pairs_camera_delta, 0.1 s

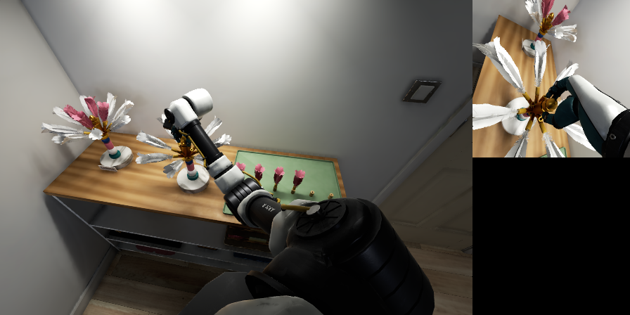R -200 -63 756, 1 69 72, -77 -45 45, 31, tips 15 24 124, 24 70 126, 6 70 125, -10 39 63, -21 39 57. Base. Head -46 46. Camera 1552, 0 -69 -72

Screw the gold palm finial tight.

position x=+0 y=-1 z=+0 rotation rx=-0.7 ry=-19.5 rz=-19.5 grip=-1 thumb thumb_x=+0 thumb_y=+0 thumb_z=+0 index index_x=-1 index_y=+0 index_z=+0 middle middle_x=+0 middle_y=+0 middle_z=+0 ring ring_x=+0 ring_y=+0 ring_z=+2 little little_x=+0 little_y=+0 little_z=+1 | base forward=+0 left=+0 turn_left=+0.0
